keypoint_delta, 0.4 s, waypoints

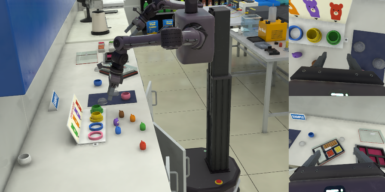R -136 555 2408, -74 66 -14, -28 -11 95, 110. L -220 716 1740, -33 94 -4, -13 0 99, 67. Base. Camera 1664, -2 39 92, 100 6 0

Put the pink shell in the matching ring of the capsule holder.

R500500501 L570513628515501514488501512 B500500500
